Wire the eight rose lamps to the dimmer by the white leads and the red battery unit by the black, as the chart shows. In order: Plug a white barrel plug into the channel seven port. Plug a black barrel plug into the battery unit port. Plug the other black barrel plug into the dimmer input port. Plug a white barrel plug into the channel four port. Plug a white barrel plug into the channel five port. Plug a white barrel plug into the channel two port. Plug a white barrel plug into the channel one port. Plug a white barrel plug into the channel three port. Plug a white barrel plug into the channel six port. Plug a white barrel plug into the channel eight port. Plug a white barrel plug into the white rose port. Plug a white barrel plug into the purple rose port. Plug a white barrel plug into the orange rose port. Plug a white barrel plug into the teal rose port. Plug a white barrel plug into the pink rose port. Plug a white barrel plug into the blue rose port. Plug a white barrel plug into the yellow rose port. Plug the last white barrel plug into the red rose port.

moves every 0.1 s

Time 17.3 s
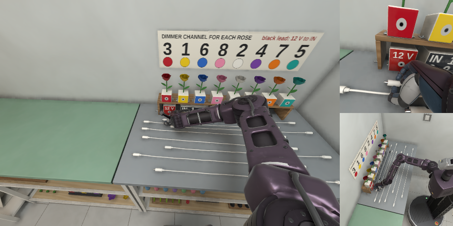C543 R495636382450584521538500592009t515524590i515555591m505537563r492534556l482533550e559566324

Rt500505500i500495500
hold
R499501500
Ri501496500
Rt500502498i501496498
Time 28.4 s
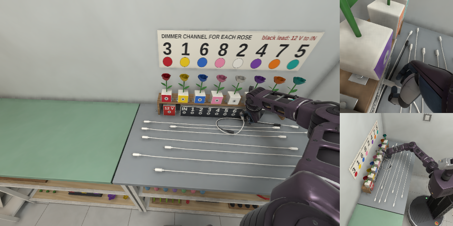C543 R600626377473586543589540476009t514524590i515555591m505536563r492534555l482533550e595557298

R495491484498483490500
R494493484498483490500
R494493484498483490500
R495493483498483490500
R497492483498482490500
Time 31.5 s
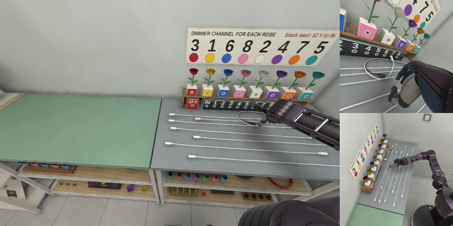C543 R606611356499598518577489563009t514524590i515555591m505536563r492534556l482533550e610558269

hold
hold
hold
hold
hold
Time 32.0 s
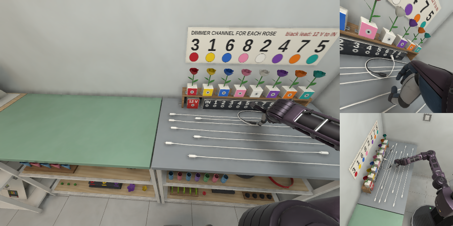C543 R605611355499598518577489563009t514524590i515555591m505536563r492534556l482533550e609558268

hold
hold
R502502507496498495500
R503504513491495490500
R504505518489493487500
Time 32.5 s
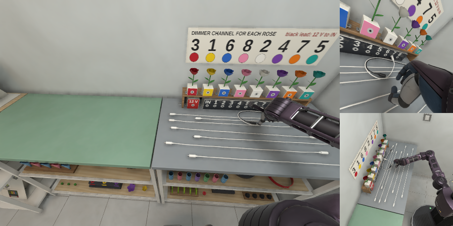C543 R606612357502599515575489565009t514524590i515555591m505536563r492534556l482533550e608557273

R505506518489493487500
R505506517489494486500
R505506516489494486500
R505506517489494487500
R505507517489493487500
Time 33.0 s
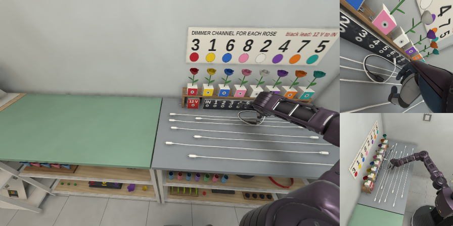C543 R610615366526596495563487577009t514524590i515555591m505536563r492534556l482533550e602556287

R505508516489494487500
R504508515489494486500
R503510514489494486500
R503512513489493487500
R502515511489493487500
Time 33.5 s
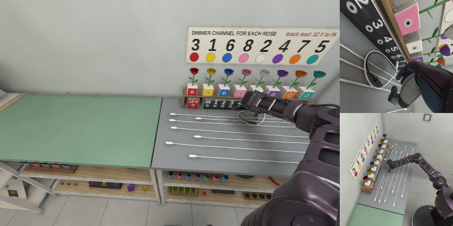C543 R614620373548585480551490585009t514524590i515555591m505536563r492534556l482533550e594558300

R500516508489493487500
R497518504489494487500
R495517500490494488500
R496511498494496492500
hold
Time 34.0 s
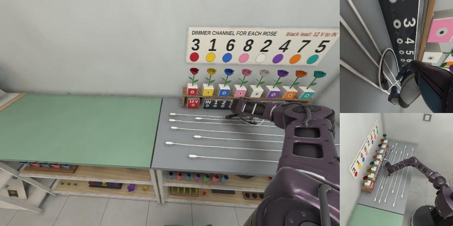C543 R614628375566570473541497591009t514524590i515555591m505536563r492534556l482533550e586562307

hold
hold
hold
R504508499500502500500t500502500i500498500m500500499
R508516499500504499500t501506498i501494498m500500498r500500498l500500499e488508509
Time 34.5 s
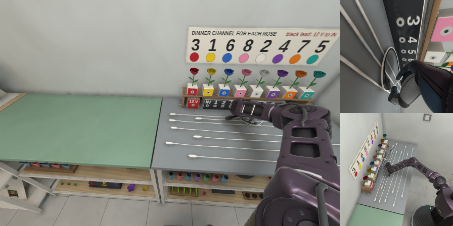C543 R615630375566570472543497590008t514525590i515554591m505536562r492534556l482533550e585563308

R507519499t501502499i501498499m500500499r500500499l500499500
R503515500500501500500t501506498i501494498m500500498r500500498l500500498
R501508499t500498501i500502501m500500501r500500501l500500501
hold
Rt500496502i499503501
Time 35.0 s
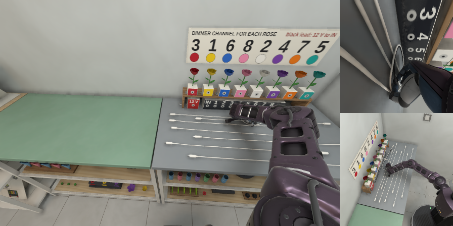C543 R616635375566569470544497590004t514528589i515551590m505536562r492534555l482533550e582566311

Rt501496502i499503502
R500501499
Ri499503502
hold
Rt502497502
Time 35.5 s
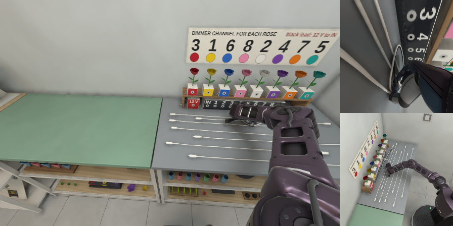C543 R616635375565570470544496590006t514526590i515552591m505536562r492534555l482533550e582566311

Rt501503501i500496501
Rt501504500
Rt501504500i501495500
Rt501501500
Rt502507496i502491495m500500499r500500499l501500499
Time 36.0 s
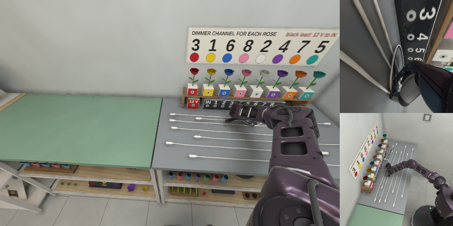C543 R616635375566570471544496590003t514528591i515551592m505536562r492534555l482533550e582566311

R500501498t503516490i504483489m500500497r500500497l501500498
Rt504521486i505479484
Ri505480485m500500497l501500498
Rt503520487i504480486m500500497r500500498l501500498
Rt503519488r500500498
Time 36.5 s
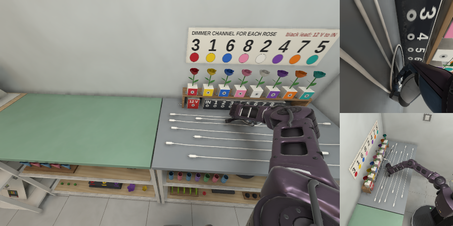C543 R616635375566570470544496590001t514529590i515550592m506536558r492534552l483533547e582566311

Ri504481487m500500497r500500498l500500498
Rt503517489i504481488r500500498l500500498
Rt502516490i503482489m500500497r500500498
Rt502515491i503483490r500500498l500500498
R499494499m500501498r500501498
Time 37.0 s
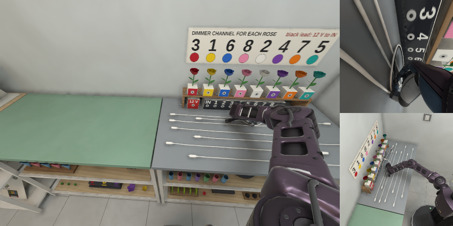C543 R616635375566570470544496590001t514529590i516550592m506536554r492533549l482533545e582566311

R497484498t502514492i503484491l500501499
R489473498499495499500t502512494i502486492m500501499l500501499
R477468496498487499500t501507496i501491495m500501499r500501499
R467470494498482498500t501506497i501492496l500501499
R460476493498480498500t501507497
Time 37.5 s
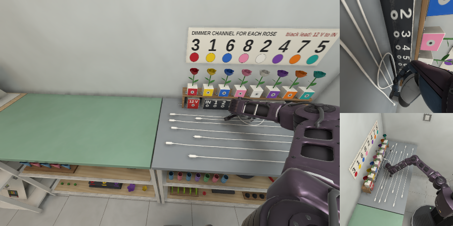C543 R609624374570568479531498595003t514529590i515549592m506538552r492535548l482534543e589560305

R456483492497480498500t502508496i502491495r499501499
R454489491497479499500t502509496i502490495
R453494491497479499500t502510495i502489494
R452496491497479499500t501511494r500501500
R452497491497480498500e500496502
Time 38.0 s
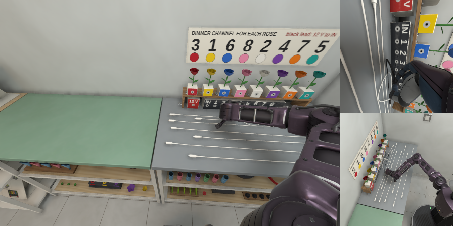C543 R584618371575566505492502600002t514529590i516549593m506538552r491536547l482535543e594558300

R453498490497480498500t501511495
R453498491497479499500
R454498490497479499500
R456497491497480499500
R459498492497480498500t502509496i501491495
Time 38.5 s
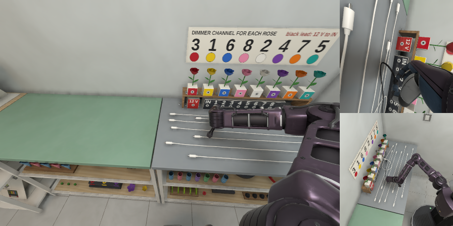C543 R561617367571564528458508590002t514529590i516549593m506538552r492536547l482535543e592557302

R462498492497480499500t502508496i501492495
R463498492497479499500t501505498i500494497
R464498492498480499500t501504498i500495497m500500501
R464498492498480499500r500500501l500500501e495496506
R463498492497479499500t501505498m500499502
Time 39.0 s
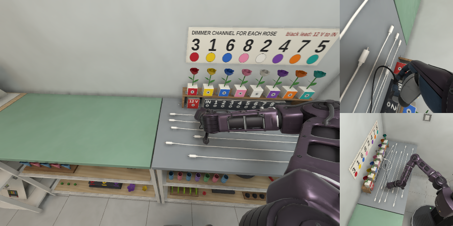C543 R543616365559564549429513570003t514528590i516549592m505538553r492536547l482535543e590556304

R464497493497479498500
R464498493497479498500t501506498i501494497
R465497493497480499500m500500499
R472497494498484500500
R484498497499491500500r500500499
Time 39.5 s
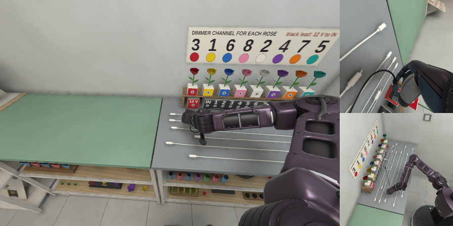C543 R526615362543566562411517543002t514528591i516549592m506537553r492536548l481535544e587555307

Rl500500499
hold
R500500499
Rl501500500
B500499500
B501492500
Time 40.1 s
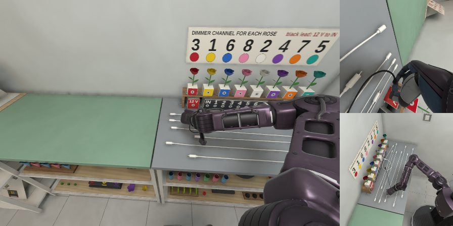C543 R526615362542566562411517542002t514528591i516549592m506537553r492536547l482535543e587555308

B502480500
B503467501
B504457501
B505453501
B505455501
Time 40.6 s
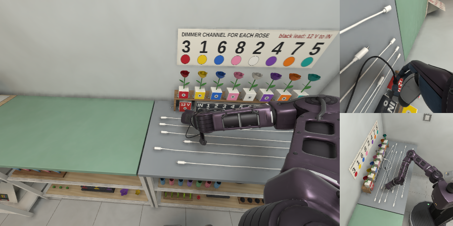C543 R526615362542566562411517542002t514528591i516549592m506537553r492536547l482535543e589555309

B504461501
B503471500
B501486500
hold
hold
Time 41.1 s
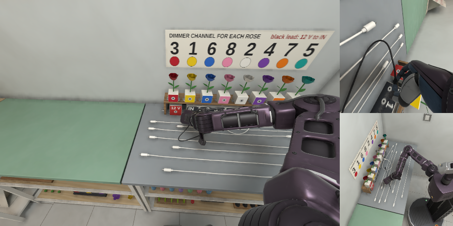C543 R525615362542566562411517542002t514528591i516549592m506537553r492536547l482535543e586555307

hold
hold
hold
hold
hold
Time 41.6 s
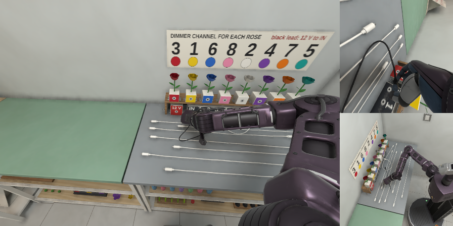C543 R526615362542566562411517542002t514528591i516549592m506537553r492536547l482535543e587555307

R485508509499493499500
R472516519498486499500
R464521526498482499500
R466521528498482499500t501507497
R473521530498482499500t501508496i501493496
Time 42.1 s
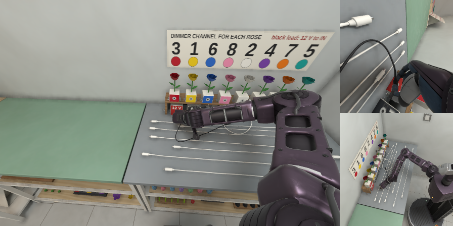C543 R514623372530567568405520522002t514528591i516549592m506537553r492536547l482535543e577556315

R481518532498484499500t501509496i501492496
R490513530499488500500t501510495i501491495
R495506525500493500500t501511495i502490494
R499502514500497500500i502489493
Rt501510495i502491494
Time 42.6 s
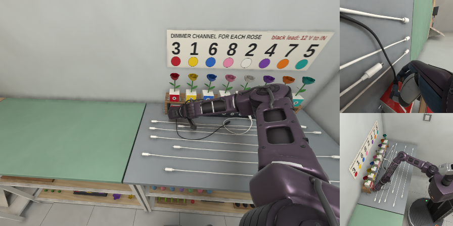C543 R509629385518568571402521505002t514529591i515549593m506537553r492536547l482535543e567555321

Rt501506497i501494496m500501499
Rt501505497i501495497
Ri501494497m500500501
Rt501506497m500500501
Ri501493497
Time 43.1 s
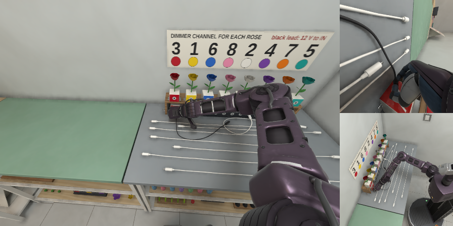C543 R509629385518568571402521505003t514528590i515549592m506538553r492536547l482535543e567555321

Rt501507497
R500499500501499500500m500500499
R500500501
R500500502502499500500
R500499503
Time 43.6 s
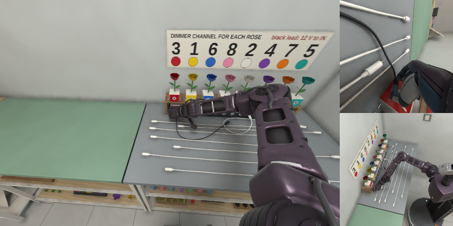C543 R509629386517567572402521504003t514528590i515549592m506538552r492536547l482535543e567556321

R500499503
R500499503t501506498i501494497
hold
Rt500507497i501493496
Rt501509496i502492495
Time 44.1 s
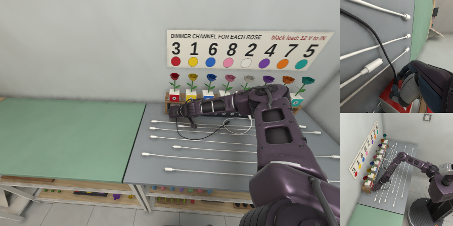C543 R509629387517567572402521504003t514528590i515549592m506538552r492536547l482535543e567556321

Rt501510496i502490495
Rt501511495i502489494
Rt501515492i502486491m500500501
Rt503522486i505480485
Rt503524484i505478483
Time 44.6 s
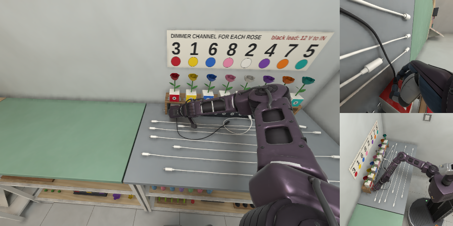C543 R509629387517567572402521504003t514528590i516549592m506538553r492536547l482535543e567556321

hold
R499500501m500500499
R500500503i505478482
R500500505
R500499507
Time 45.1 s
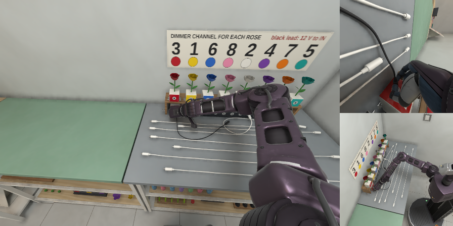C543 R509629388517567572402521504002t514529590i516549593m506538552r492536547l482535543e566556322

R500500509
R500500510
R501500511
hold
R501500507
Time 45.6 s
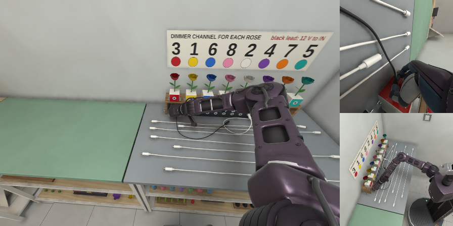C543 R509629390517567572402521503002t515529590i516549592m506538552r492536547l482535543e565555323

hold
hold
R500500501
R500500497
R500500496
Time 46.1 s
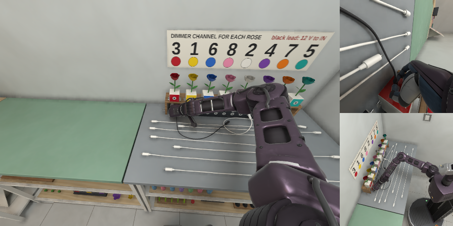C543 R509629389517567572402521504002t514529591i515549593m506538552r492536547l482535543e566556322

hold
Rt503520487i504481485l500500499
Ri504481486
Rt504521486i505479484
Rt502512494i502488493
Rt501500500i500499500l500500501
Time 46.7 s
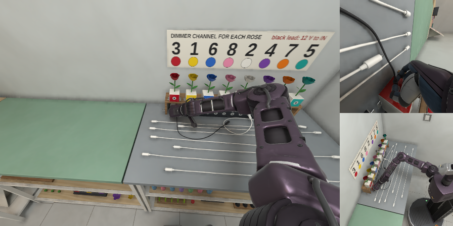C543 R509629389517567572402521504002t514529591i516549593m506538552r492536547l482535542e566556321

Rt500498500i500502500
Rt500495500i499505500
Rt500494501i499507499m500499502r500500501l500500501
Rt501496500i499505499m500499505r500500503l500500503
Rt501499500i500502499m500500506r500499503l500499503
